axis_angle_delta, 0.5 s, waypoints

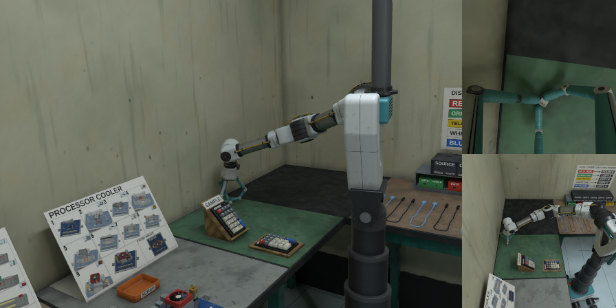R 709 -482 -10, 14 -9 -99, -83 53 -17, 11, tips 0 -5 167, 13 7 168, -13 7 168. Base. Camera -156 1266 724, 42 -88 -24, -91 -42 -6

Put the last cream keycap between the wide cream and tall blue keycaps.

position: -2.5 2.0 4.1; rotation: 0.12 -0.04 -0.99 4.1; gripper: 0.0; thumb: 0.0 0.1 0.0; index: -0.4 -0.1 -0.1; middle: 0.4 -0.1 -0.1
base: 0.0 0.0 0.0
